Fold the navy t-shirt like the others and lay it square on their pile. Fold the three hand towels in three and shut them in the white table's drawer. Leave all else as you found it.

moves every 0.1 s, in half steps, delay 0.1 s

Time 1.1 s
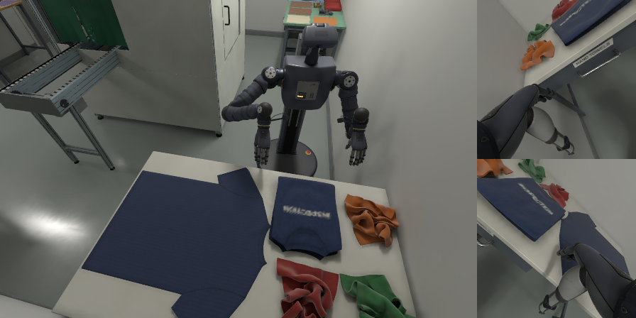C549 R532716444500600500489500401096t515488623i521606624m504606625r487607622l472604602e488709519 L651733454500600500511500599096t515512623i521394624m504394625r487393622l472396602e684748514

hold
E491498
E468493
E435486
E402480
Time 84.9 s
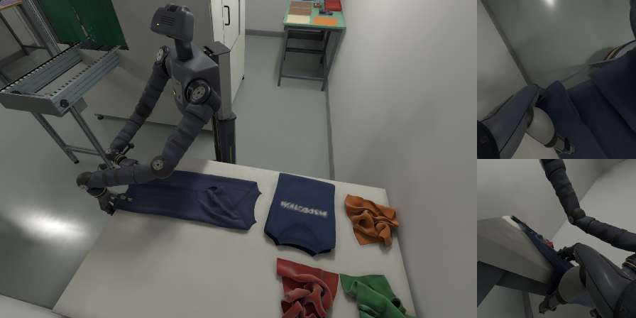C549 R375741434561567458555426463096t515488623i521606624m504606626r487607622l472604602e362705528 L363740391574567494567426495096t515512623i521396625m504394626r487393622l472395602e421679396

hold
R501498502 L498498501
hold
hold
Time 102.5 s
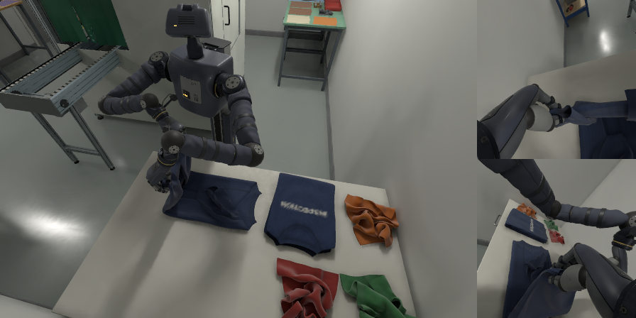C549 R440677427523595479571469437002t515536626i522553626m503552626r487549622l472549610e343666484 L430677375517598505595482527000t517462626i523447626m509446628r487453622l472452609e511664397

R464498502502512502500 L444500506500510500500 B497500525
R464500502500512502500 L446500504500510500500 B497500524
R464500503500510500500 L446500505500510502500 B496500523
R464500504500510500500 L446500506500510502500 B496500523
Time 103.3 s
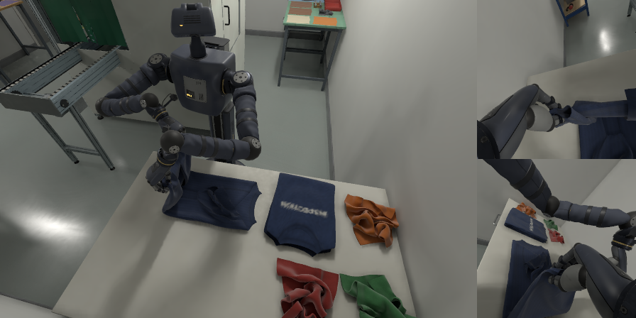C549 R440677427523595479571469437002t515536626i522553626m503552626r487549622l472549610e341666481 L429677375517598505595482527000t517462626i523447626m509446628r487453622l472452609e509662404

R468500504500510500500 L450498504500510502500 B497500520
R469500505500508500500 L453500506498508500500 B497500519
R472498503500508500500m502488494 L457500505498508500500 B497500519
R471500503500508500500 L459500505500508500500 B497500518
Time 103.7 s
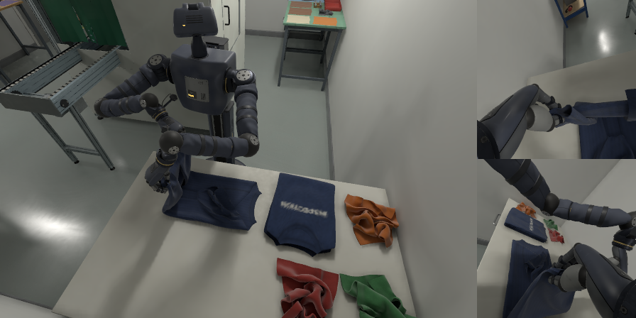C549 R440677427523595479570469436002t515536626i522553626m503552626r487549622l472549610e340666480 L428677375517598505595482526000t517462626i523447626m509446628r487453622l472452609e507661407

R473500502500508500500 L461498505500506502500 B497500517
R475500502502508500500 L461500504500506502500 B497500516
R475500504502508500500e485492518 L463500504500506500500 B498500515
R477500504500506500500e482490519 L465498504500506500500 B498500514
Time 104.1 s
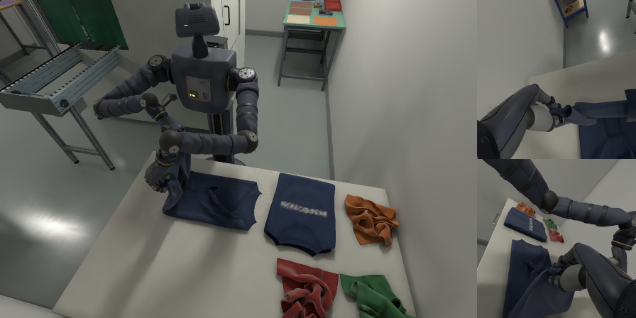C549 R439677427523595479570469436002t515536626i522553626m503552626r487549622l472549610e340665479 L428677375517598505595483526000t517462626i523447626m509446628r487453622l472452609e506660411

R477500502500506500500 L467498502498506500500 B498500513
R479500502500506500500 L469500504498506500500 B498500512
R481500502500506500500 L471500504500506500500 B498500511
R483500503 L473500502 B498500510
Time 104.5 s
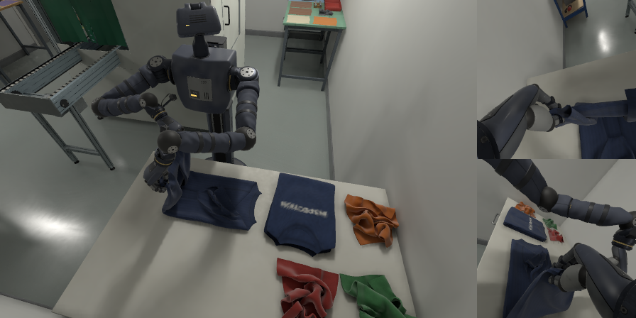C549 R438677427523595478570469435002t514536626i522553626m503552626r487549622l472549610e338664479 L427677375517598504595482526000t517462626i523447626m509446628r487453622l472452609e504658413

R485500503502504500500 L477498503500504502500 B499500508
R487500503502504500500 L479498503500504502500 B499500507
R487500503500504500500 L481500502500504500500 B499500506
R489500503500504500500 L483500502 B499500505
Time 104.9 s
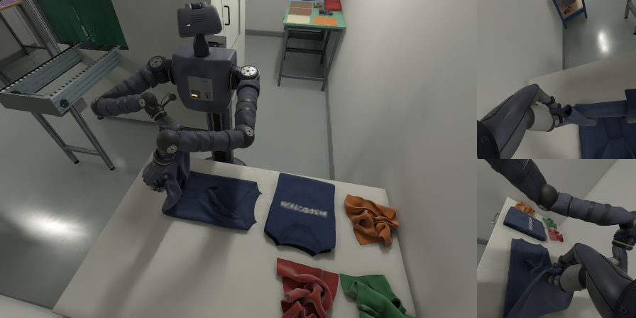C549 R438677427522595479569469435002t514536626i522553626m503552626r487549622l472549610e338664479 L426677376517598505595483525000t517462626i523447626m509446628r487453622l472452609e503657415

R491500504 L487498503498502500500 B500500504
R493500502 L489500501
R496500501500502500500 L492500500500502500500 B500500501
R496500501 L494500500
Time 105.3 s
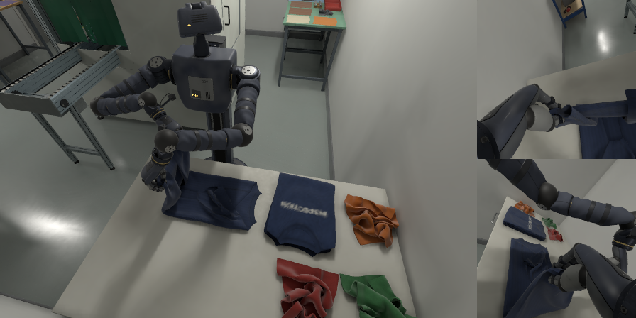C549 R437677427522595478569469435002t514536626i522553626m503552626r487549622l472549610e337663480 L425677376517598504595482525000t517462626i523447626m509446628r487453622l472452609e501656416

R497500503502502500500 L495498503500502500500
R497500503 L496500501
L498500500
hold
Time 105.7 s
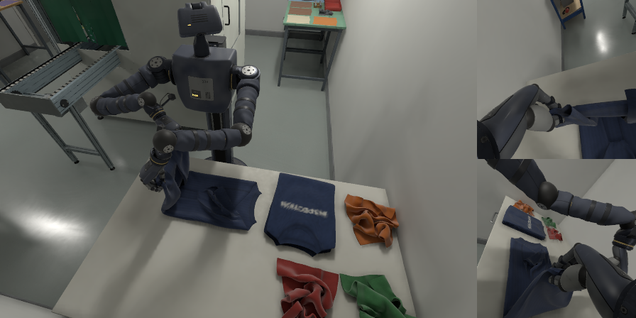C549 R436677428522595479568469434002t514536626i522553626m503552626r487549622l472549610e337663480 L424677376517598504596482523000t517462626i523447626m509447628r487453622l472452609e500656416

hold
L500500500 E498500
E485498
E461495
E441492
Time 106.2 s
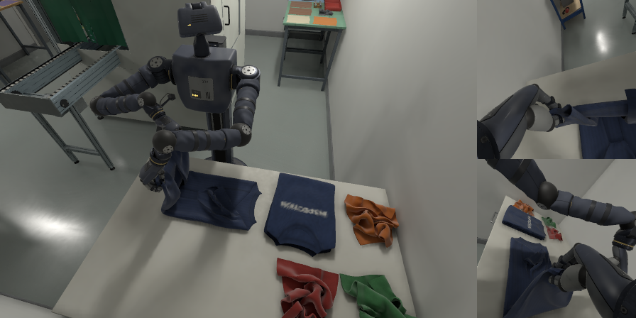C549 R436677428522595479568469434002t514536626i522553626m503552626r487549622l472549610e337663480 L423677376517598504596482523000t517462626i523447626m509447628r487453622l472452609e500656416

E437492
E455494
hold
hold
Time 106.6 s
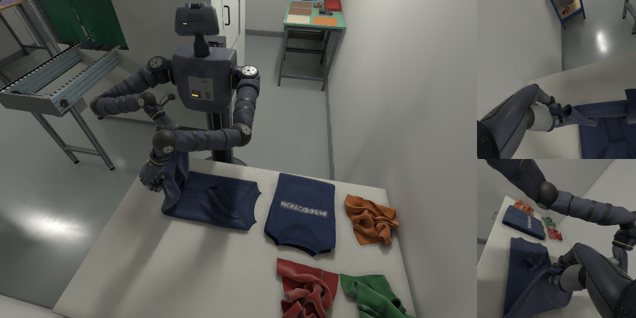C549 R436677428522595479568469434002t514536626i522553626m503552626r487549622l472549610e337663480 L423677376517598504596482523000t517462626i523447626m509447628r487453622l472452609e500656416

hold
hold
hold
hold
hold
R500500500
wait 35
R504500500 L504500500
R524504495502502502500 L524504495498498504500
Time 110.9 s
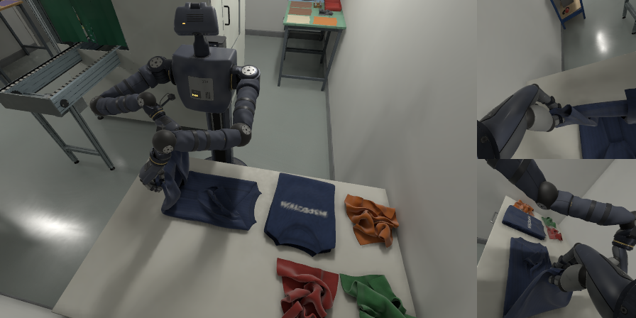C549 R436677428522595479568469434002t514536626i522553626m503552626r487549622l472549610e337663480 L423677376517598504596482523000t517462626i523447626m509447628r487453622l472452609e500656416

R546510491504504504500 L546510491498496508500
R560514488504506504500 L562514486498494510500
R562516488504506504500 L564516486498496510500
R558516490504506504500 L558516488496496510500
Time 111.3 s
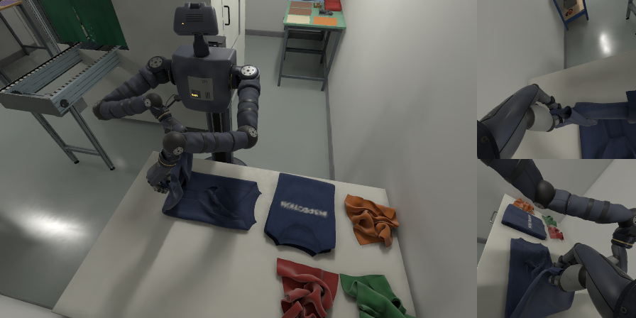C549 R443679426520596480567472432002t514536626i522553626m503552626r487549622l472549610e343665472 L431679375513599503596487526000t517462626i523447626m509446628r487453622l472452609e508660416

R554516490504506504500 L554518490496494510500
R554518490504506504500 L554518488496494510500
R556520490504506504500 L558520486498496510500
R558522490504506504500 L558522488498496510500
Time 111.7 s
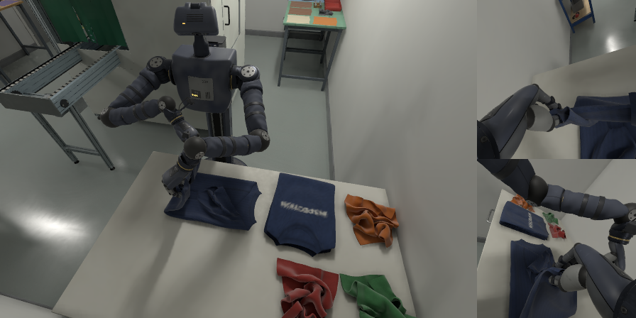C549 R455683424516597482565476428002t514536626i522553626m503552626r487549622l472549610e355667462 L442683372506600501595494529000t517462626i523447626m509446628r487453622l472452609e521667418

R556524490504506502500 L556522488496494510500
R554524492504506502500 L554524490496494510500
R554524492504506504500 L554524490496496510500
R554524492504506504500 L554526488496496510500
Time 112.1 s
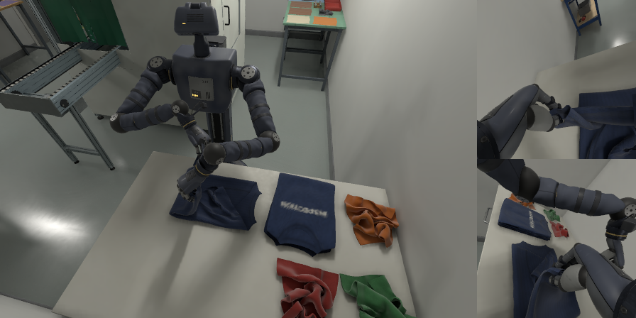C549 R466688421513598484563479425002t514536626i522553626m503553626r487549622l472549610e367670455 L453687370498600499595502533000t517462626i523447626m509446628r487453622l472452609e532673422

R554526492504506504500e555504478 L554526488496494510500
R552528492504504504500e553506482 L554526488498494508500
R552528492504504504500i497478490e554506484 L552528488498496508500
R552530492504504502500e554506486 L550530490496498506500
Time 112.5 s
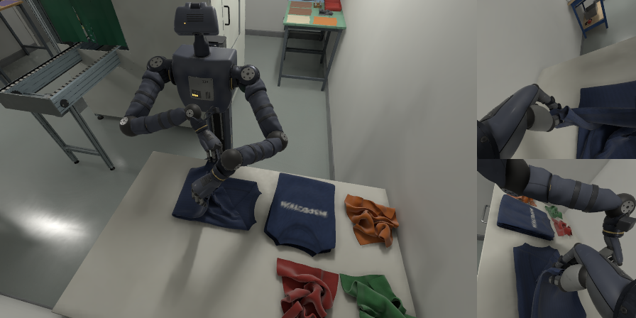C549 R477693419510599487561484422002t514536626i522553626m503553627r487550622l472549610e379671450 L464693368492600497593509536000t517462626i523447626m509446628r487453622l472452609e542677428

R552532492504504502500e552510490 L550532490496496506500
R550534494504502502500 L550532488496496506500
R550536494504502502500e550498490 L550536490496496506500
R550538494506504504500e545472483 L550538490496496506500
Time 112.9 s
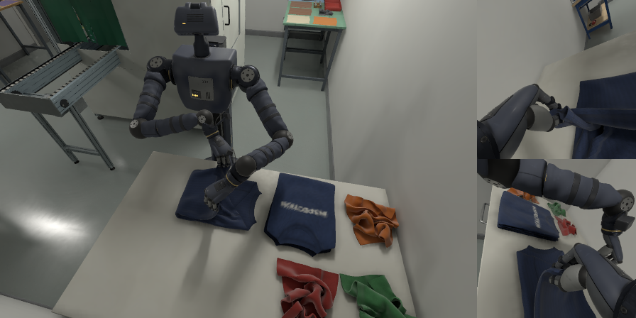C549 R487700417508599489559487420001t513536626i522553626m503553627r487550622l472549610e390673448 L474700366487599495592514537000t517462626i523447626m509446628r487453622l472452609e549681433

R550538494e548474485 L550538490498496508500
R550540492504504502500e550496494 L550540488498496508500
R548542495506504502500 L550542488496496506500
R548544495506502502500 L546542491496496506500
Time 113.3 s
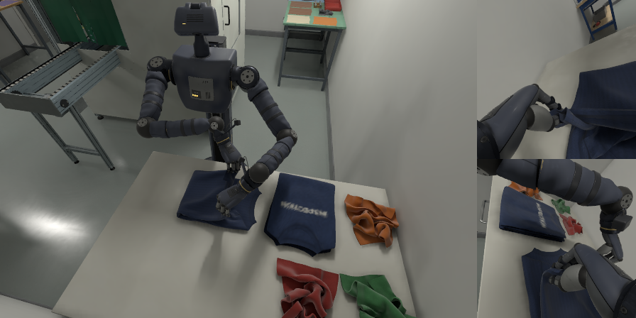C549 R497708415505600492558491419001t513536626i522553626m503553627r487550622l472549610e399669446 L484708364482598493590519539000t517461626i523447626m509446628r487453622l472452609e555684439

R548544495504502502500 L546544491496496506500
R548546495504504502500 L546544491496496506500
R544544497504504502500 L544542491496496506500
R530528499 L528526493
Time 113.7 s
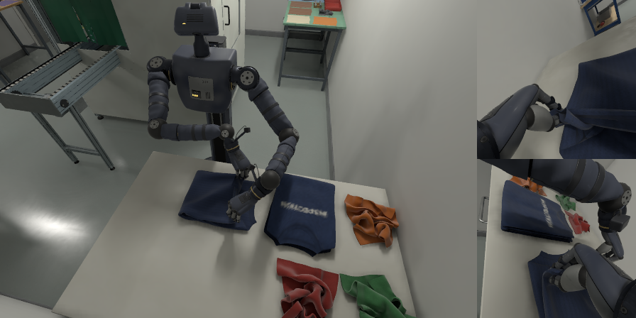C549 R506717413503600496556495417001t513536626i522552626m503553627r487550622l472549610e411673447 L493717362478597490588524541000t517461626i523447626m510446628r487453622l472452609e559687445

L512510496
hold
hold
hold
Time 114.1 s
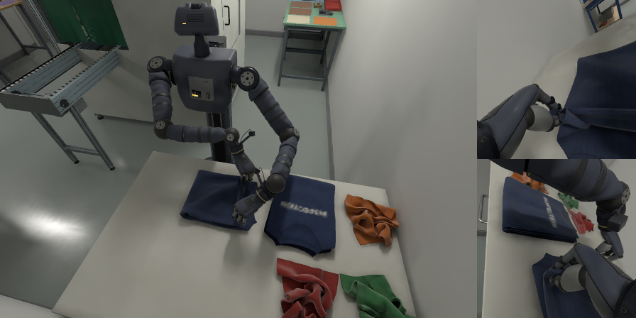C549 R510721412502600497556496417001t513536625i522552626m503553627r487550622l472549610e415674448 L497721361477597489587525542000t517461626i523447626m510446628r487453622l472452609e560688446

L500498498
hold
hold
hold
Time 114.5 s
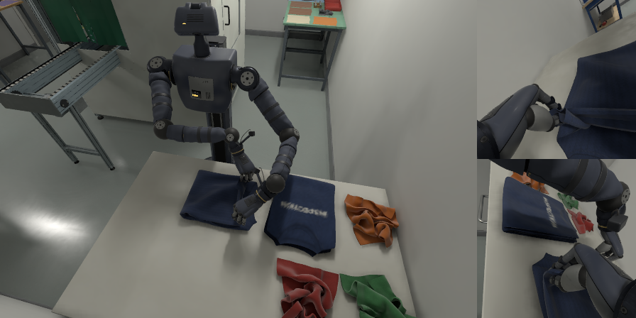C549 R510721412502600496556496417001t513536625i522552626m503553627r487550622l472549610e415674448 L497721361477597489587525542000t517461626i523447626m510446628r487453622l472452609e560688446

hold
hold
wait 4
R504510504 L502508498498502504500
R508518504 L506516496496506508500
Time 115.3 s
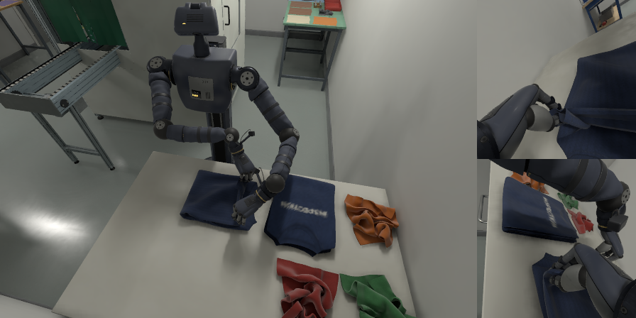C549 R510721412502600496556496417001t513536625i522552626m503553627r487550622l472549610e415674448 L497721361477597489587525542000t517461626i523447626m510446628r487453622l472452609e560688446

R510522506502500500500 L508522496496508508500
R508522506 L506520496496508508500
R508522506 L506520496496506508500
R508520506 L506518496496506508500e494504498
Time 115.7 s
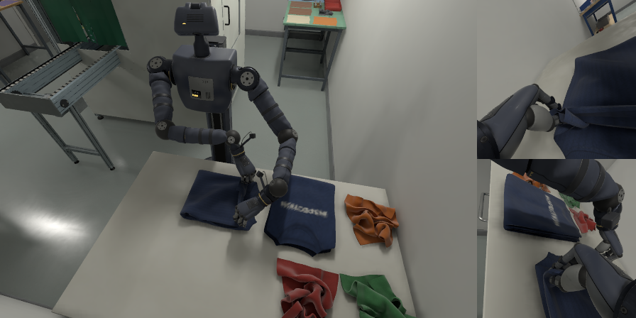C549 R511725412502600497556496417001t512536625i522552626m503553627r487550622l472549610e416676449 L498725361471595489588531536000t517461626i523447626m510446628r487453622l472452609e558691447

R506514504 L504512496496504504500
R504506504
hold
hold
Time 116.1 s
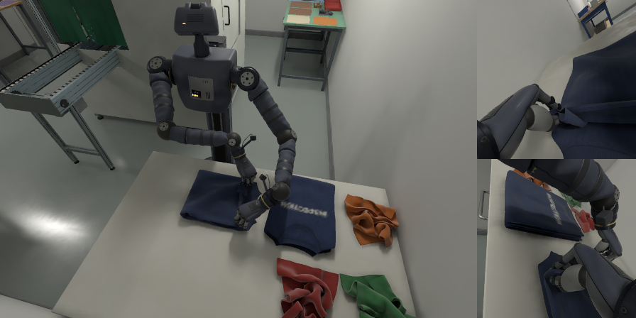C549 R512728412502600497556496417001t512537625i522552626m503553627r487551622l472549610e417677450 L499728360468594488588534533000t517461626i523447626m510446628r487453622l472452609e557691447

Rt507539481r501494497 Lt503463481l500499500
Rt506528488i498487494m502493495r501500498l499505500 Lt501473488i497513494m495509494r500495500l499495501
Rt504507496i499503499m501506498r500511500l499511501 Lt499495496i498498498m496498497r500490500l499485501
Rt503491499i499514499m501514500r500514500l500517500 Lt499510499i499487499m497489498r500479502l499483501
Rt503488500i499512499m500512499r501509499l500512500 Lt499514499i499485500m499488499r500485500l501484500
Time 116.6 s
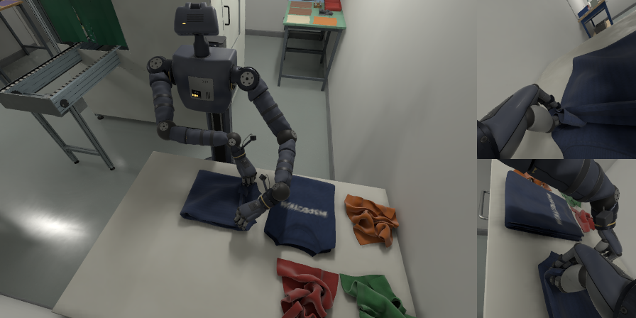C549 R512728413502600497556496417004t512538624i522555626m504559626r487559622l471557610e417677450 L499728360468594488588534533002t516462624i522445626m505444626r487445622l471442610e557691447

Rt502487500i499513499m500509499r501509499l500509499 Lt499514500i499487500m498489499r500491499l501493499
Rt500494500i499505500m500502499r501505500l501505499 Lt500506500i499496500m499495500l501497499
Rt500499500r500502500 Lm500499500l501499499
Ri500499500m500498500 Lt500499500i500502500
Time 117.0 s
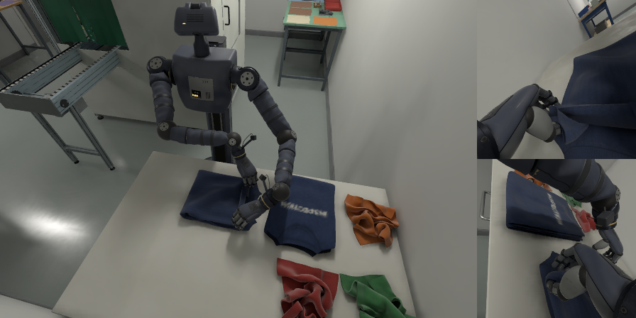C549 R512728413502600497556497417028t515525624i521569625m504569625r488569622l472569609e417677450 L499728360468594488588534533029t515475624i521431625m504432625r487433622l472431610e557691447

Rm500499500l500501500
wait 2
R508500498494496496500 L508500498504506492500
R514498496488492490500e496524512 L514502496506510486500
R516498494486490488500e492528514 L516500494505510482500
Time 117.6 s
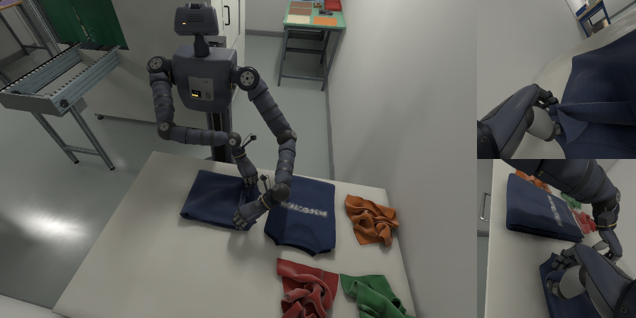C549 R513728413504600494557493418027t515526624i521568625m504567625r488568621l473570609e417678450 L500728360471595490590531532026t515474624i521433625m504433625r487432621l473430609e557691446

R516500494484488488500 L516502494505512482500
R518500495484488488500 L518500493505512482500
R518500495486490488500 L520500493505510482500
R520500493486492488500 L520500493504508484500
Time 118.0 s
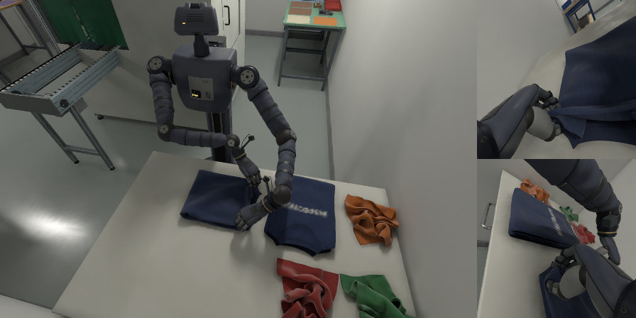C549 R517727411513598484563479425027t515526624i521568625m504567625r488568621l473570609e416682452 L504729359483598496595517525026t515474624i521433625m504433625r487432621l473430609e555686440

R520500491488494488500 L522500493504506486500
R522500493488496488500e506506504 L524500493504506488500
R522500493488496488500e506502502 L524500493502504488500
R518500495488494488500e502512508 L520500493502504488500
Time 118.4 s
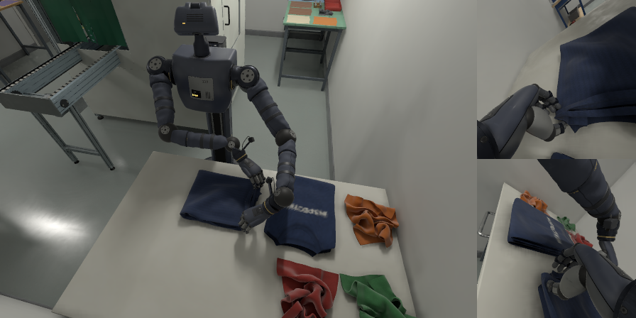C549 R522727409522594476563467430027t515526624i521568625m504567625r488568621l473570609e416684454 L509729357493600499598507521026t515474624i521433625m504433625r487432621l473430609e553682436

R510498498490496490500e498524514 L516498496504504488500
R502488500494502494500 L510486498502496492500
R498476502500506500500 L506474498500488496500
R496462504502508502500 L506456496500484500500
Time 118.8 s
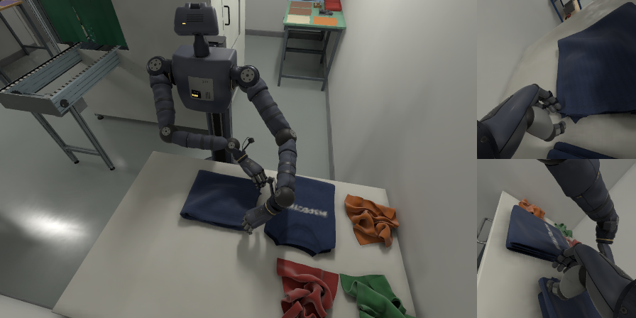C549 R524726408527592471562460433027t515526624i521568625m504567625r488568621l473570609e416687455 L513727356500600500598500522026t515474624i521433625m504433625r487432621l473430609e552680434

R494452508502510502500 L504446496500484500500
R490454508502510502500 L502446498500484500500
R488460508502510502500 L500454498500486500500
R486470510506514504500 L498466498500486502500
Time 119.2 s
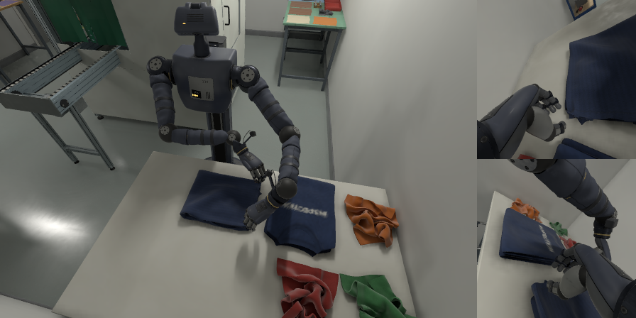C549 R523717410524592470558462428027t515526624i521568625m504567625r488568621l473570609e416685454 L513717356500600500594500533026t515474624i521433625m504433625r487432621l473430609e556677436

R484480512508516504500e504490494 L500476500498488502500
R480484515508518504500e500482490 L500482502498488502500
R474486517510520504500e498486492 L500482502498488502500
R469486519510520504500 L500482502498488502500
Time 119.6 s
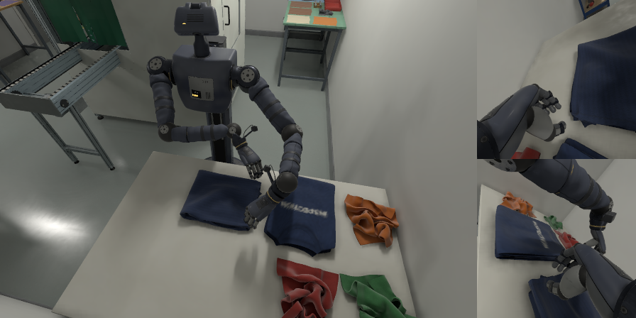C549 R519712413518594473549467419027t515526624i521568625m504567625r488568621l473570609e416682453 L513712355499600499591502542026t515474624i521433625m504433625r487432621l473430609e559676437

R463488521510518506500 L500484502500488502500
R459488525510518506500 L498484504500488504500
R455490527510518504500 L498486504498488504500
R451490529510518504500 L498486504498488502500
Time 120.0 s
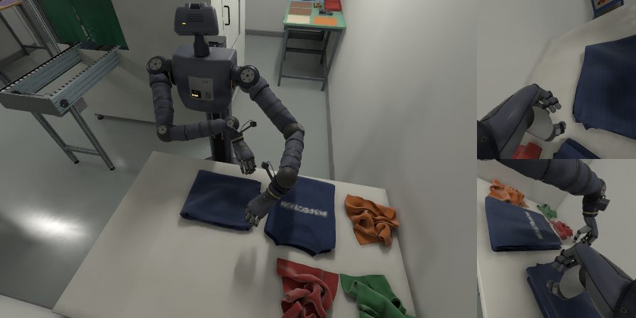C549 R510710418512597478538475411027t515526624i521568625m504567625r488568621l473570609e415683452 L513708356497600498587504549026t515474624i521433625m504433625r487432621l473430609e562676439

R447490534510518506500e480500499 L498486504498490502500
R443492536510518506500e476490493 L496490504498490502500
R439494536508520506500e470482487 L496492506498488502500
R435496538510520506500e466480485 L496494506498488504500
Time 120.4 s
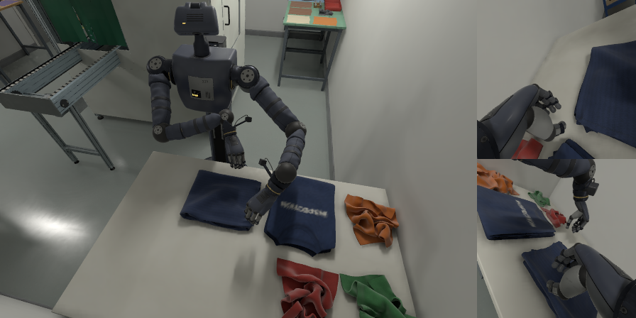C549 R498708425507598483526482405027t515526624i521568625m504567625r488568621l473570609e410683452 L513706357495600496582506556026t515474624i521433625m504433625r487432621l473430609e564676441

R431496542510518504500e464486491 L496494506498488504500
R427498544510518504500e460480489 L496496508500488502500
R429500542510518506500e464486493 L494496508498490502500
R455498527e480494499 L496498506498494502500
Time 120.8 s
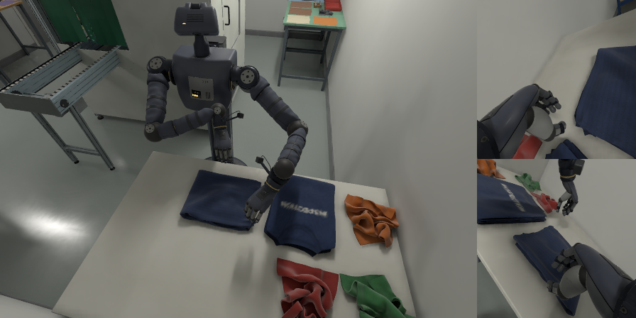C549 R483707434503599489513489401027t515526624i521568625m504567625r488568621l473570609e402680450 L512705358494600495577508563026t515474624i521433625m504433625r487432621l473430609e566676444

hold
hold
R502502500
hold
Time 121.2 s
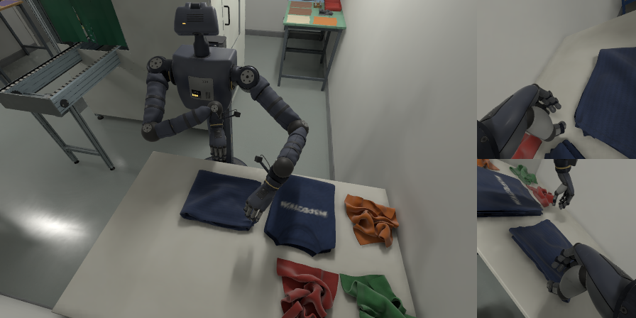C549 R480707436501600491510491401027t515526624i521568625m504567625r488568621l473570609e399679450 L512705359493600494576509565026t515474624i521433625m504433625r487432621l473430609e567676445

hold
R498500500500502500500 B495500500
R500500500 B483500500
R502498504500500500500 B469500500
